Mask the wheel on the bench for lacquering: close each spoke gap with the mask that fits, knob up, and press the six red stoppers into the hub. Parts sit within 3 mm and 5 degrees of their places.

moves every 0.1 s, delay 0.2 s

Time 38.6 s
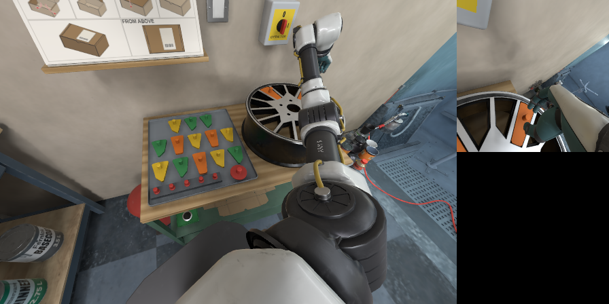C553 R589577418500600500569500573027t515526624i524567625m506568625r491540566l479539559e561568330 E460549

R433485489499504500500
R431494492500500500500
R430501496500497500500
R433510502500492500500
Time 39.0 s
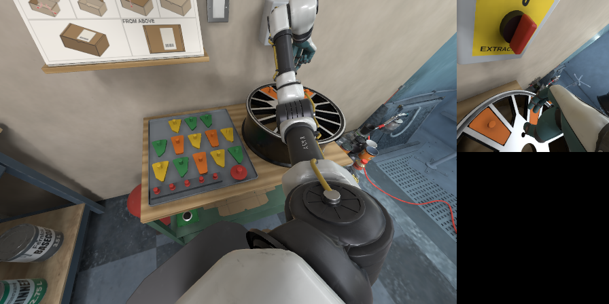C553 R567570415500600500574500568027t515526624i523567625m506568625r491540566l479539559e548570334 E460549

R437518508499486501500
R445527513499481501500
R455534517500477500500
R465539519501474500500
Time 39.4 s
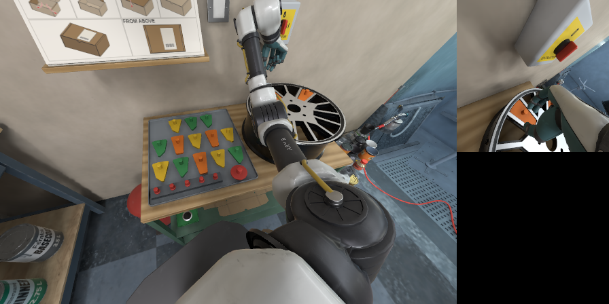C553 R541573415500600500567500574027t515526624i524567625m506568625r491540566l479539559e532574334 E460549

R472542519501472500500
R476544516500472501500
R476546512500472501500
R474546505501473501500
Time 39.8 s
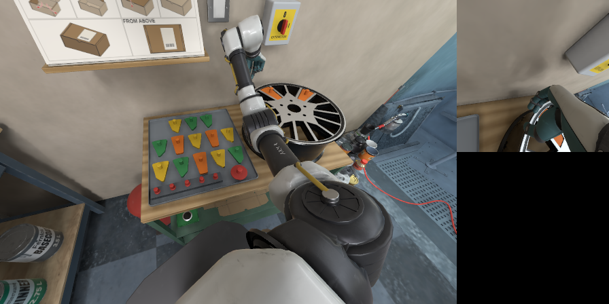C553 R526588423500600499539500592027t515526624i524567625m506568625r491540566l479539559e528580332 E460549

R469547498501474501500
R462544489501477500500
R454540481501481500500
R448532474501486500500
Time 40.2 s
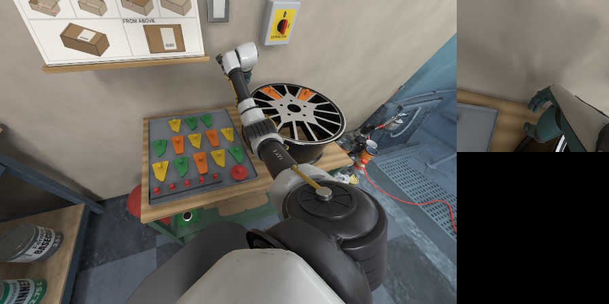C553 R513609426500600499499501600027t515526624i523567625m506568625r491540566l479539559e529590327 E460549

R444525470500490501500
R445518469500494500500
R450511471500497500500
R458507476
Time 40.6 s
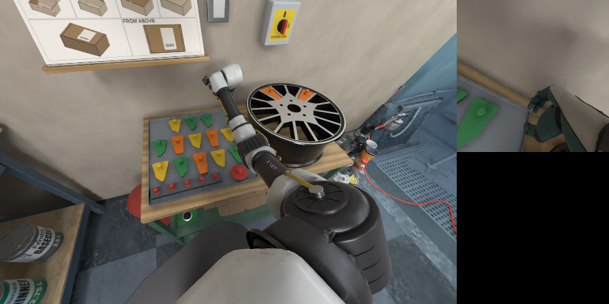C553 R496621417500600500482500598027t515526624i523567625m506568625r491540566l479539559e524598321 E460549

R468502482
R481501488
R492499494
hold
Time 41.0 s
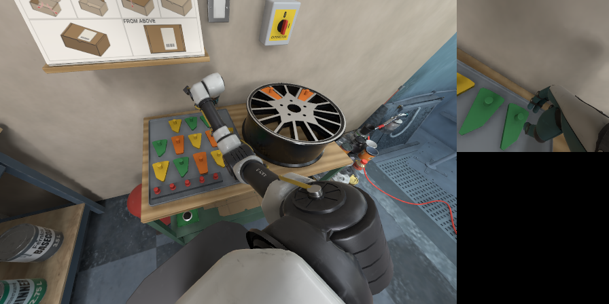C553 R478625408500600500479500598027t515526624i523567625m506568625r491540566l479539559e512603314 E460549

R500498499
hold
hold
hold
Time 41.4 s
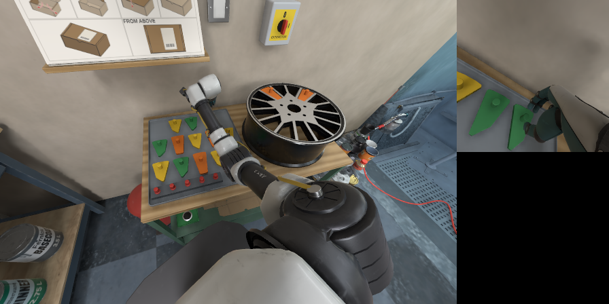C553 R477625407500600500479500598027t515526624i523567625m506568625r491540566l479539559e512603314 E460549

R500498499
R500498500
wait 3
R501506499t500505500i500495500m500495500
R501514499
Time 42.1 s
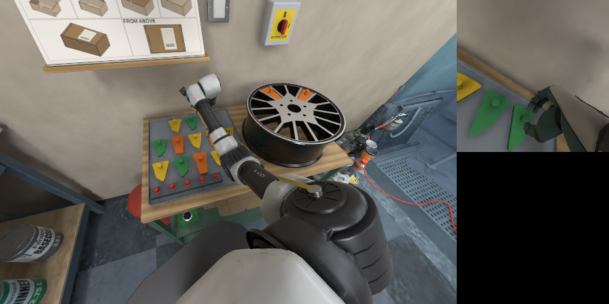C553 R477625407500600500479500598027t515526624i523567625m506568625r491540566l479539559e512603314 E460549

R501519499t500505500i500495500m500495500
R500515499t500504500i500495500m500495500
R500509499t500504500i500495500m500495500
R500503499t500504500i500495500m500495500
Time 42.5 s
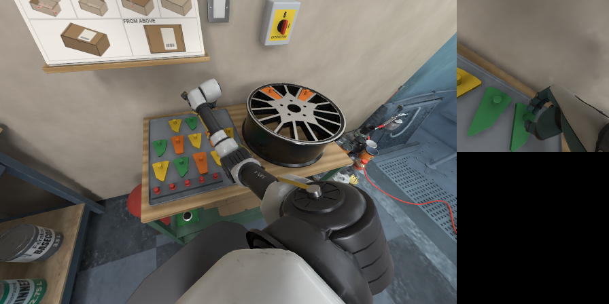C553 R477632408500600500479500598015t515532624i524561626m506561625r491540566l479539559e513605313 E460549

R500500498t500499500m500499500
Rt501505498i500498499m500499499
Rt501509497i499497498m500497498r500500498l500501498
Rt501513496i499496498m500496498r500500497l501500497
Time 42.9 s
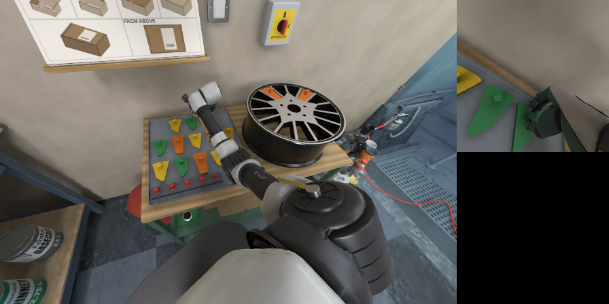C553 R477633408500600500479500598012t515532625i524558626m506559626r491540566l479539559e513605313 E460549

Ri499495498l501501497
Rt501511497l501500498
Rm499496498l501499499
Rl501499499
Rl501499499
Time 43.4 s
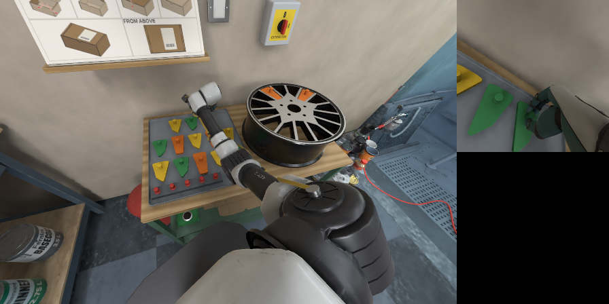C553 R477633408500600500479500598009t515534624i524558625m506558625r491540563l480539556e513605313 E460549

Rt501510497
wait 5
R500488499
R502477500
R510469504500498500500
R522470508500496500500
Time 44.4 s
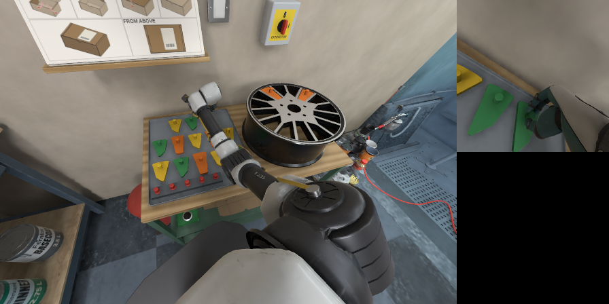C553 R477632408500600500479500598009t515534624i524558625m506558625r491540562l480538555e513605313 E460549

R539474516500494500500
R551478522500492500500
R557475527500492500500
R556469527500493500500
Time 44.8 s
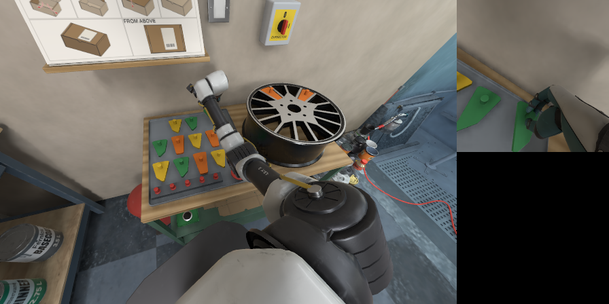C553 R488621412500600500474500596009t515534624i524558625m506558625r491540562l480538555e523600320 E460549

R549458525500495500500
R542450521
R532441514501501500500
R525436506501504500500
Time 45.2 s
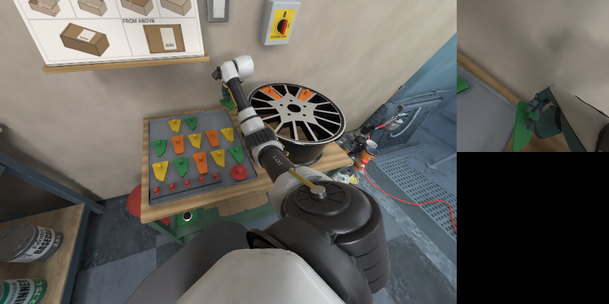C553 R506611422500600499466501594009t515534624i524558625m506558625r491540562l480538555e532591327 E460549

R518433496501507500500
R515432489500508500500
R518435481500509500500
R523439475500510500500
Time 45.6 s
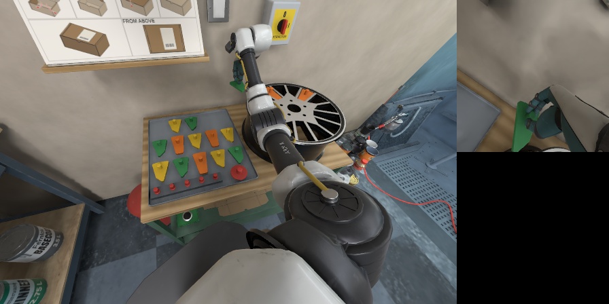C553 R517588426500600500470500595009t515534624i524558625m506558625r491540562l480538555e533577333 E460549

R535452470500510500500
R546464470500508500500
R557483476499506500500
R561500484499504500500
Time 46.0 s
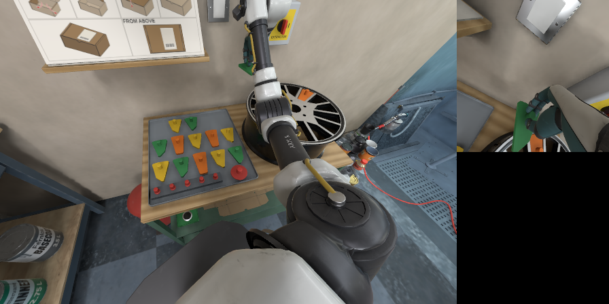C553 R526565418500600500482500598009t515534624i524558625m506558625r491540562l480538555e537570335 E460549

R561516495
R557525504500501500500
R551532515
R544535523500501500500
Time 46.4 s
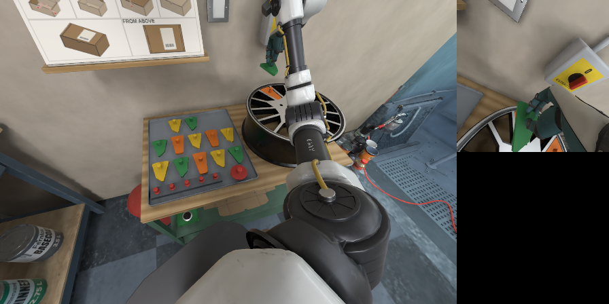C553 R548564412500600500488500599009t515534624i524558625m506558625r491540562l480538555e561570330 E460549

R534535530500501500500
R524533532
R512528528501501499500
R505523521501501499500
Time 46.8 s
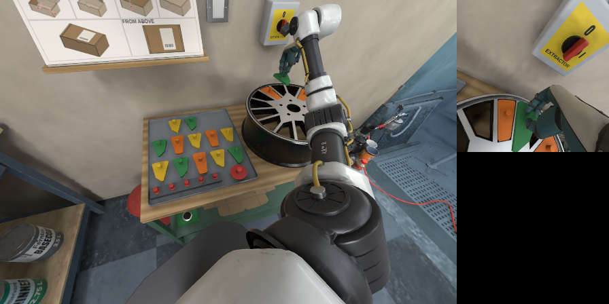C553 R567579422499600499490501599009t515534624i524558625m506558625r491540562l480538555e566568329 E460549

R500520511
R499518503
R499512498
hold
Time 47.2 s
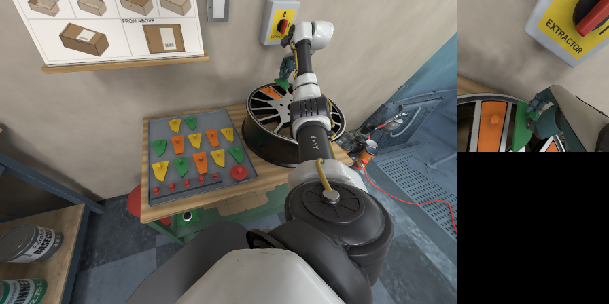C553 R570588429499600499491501600009t515534624i524558625m506558625r491540562l480538555e559566332 E460549

hold
hold
hold
R499498497
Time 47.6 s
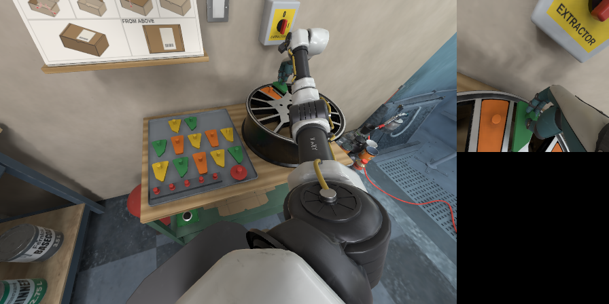C553 R570591430500600500491500600009t515534624i524558625m506558625r491540562l480538555e559568331 E460549

R499498496
hold
hold
hold
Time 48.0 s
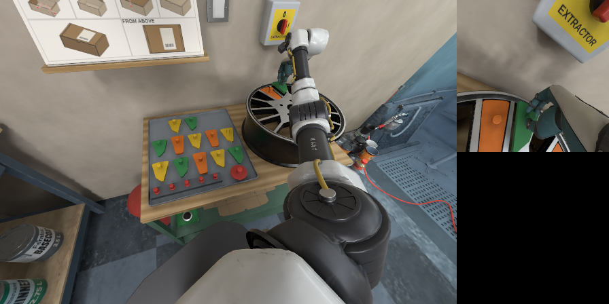C553 R570592430500600500491500600009t515534624i524558625m506558625r491540562l480538555e560568331 E460549

R499499497500499500500
R499501496500498500500
R499503496
R500503497
R500503497
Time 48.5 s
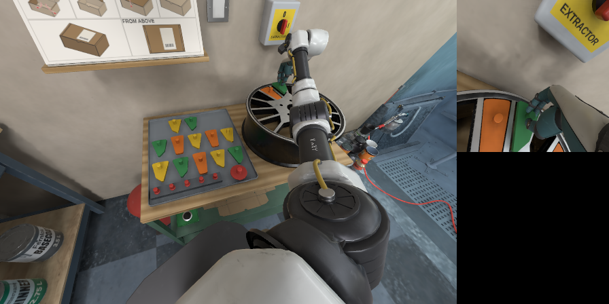C553 R570592429500600500489500599009t515534624i524558625m506558625r491540562l480538555e560569331 E460549

R499502497
R499501497
R500502498
R500504498
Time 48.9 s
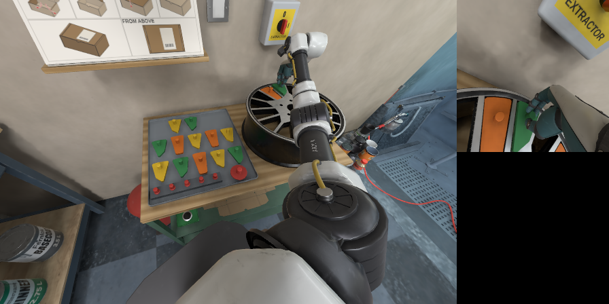C553 R570594429500600500489500599009t515534624i524558625m506558625r491540562l480538555e561570330 E460549

R500506497
hold
hold
hold
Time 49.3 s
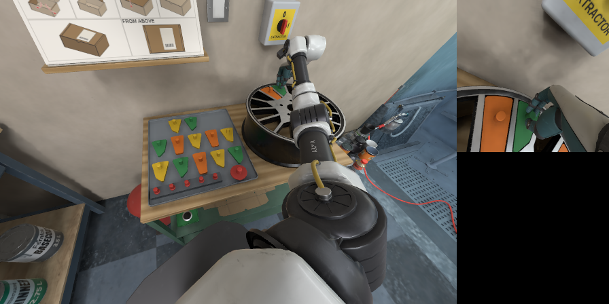C553 R570597429500600499489500599009t515534624i524558625m506558625r491540562l480538555e561571330 E460549

R499498497
Rt501507498i499496499m500497499l500500499
Rt500503500i500499500m500499500l500500499
Rt500499500i500501500m500501500l500500501
Rt500497500i500503500m500503500l500500501
Rt500495500i500505500m500505500
Rt500493500i500508500m500508500r500500502l500500501
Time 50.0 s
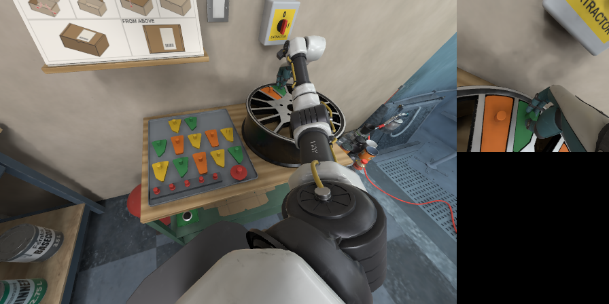C553 R570597429500600500489500599011t515533624i524559625m506559625r491540562l479538555e562571329 E460549

Rt500495500i500506500m500506500l500500502
hold
Rm501501500r499500502
Rl500500501
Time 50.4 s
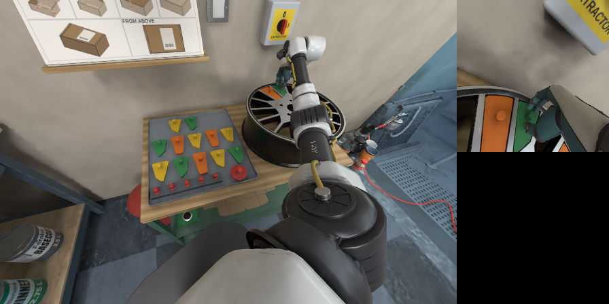C553 R570597429500600500489500599025t515527624i524566625m506567625r491540564l479538557e562571329 E460549

R500495498
R500486497l500501501
R499476496
R496468490500499500500l500501501
R492465482500498500500
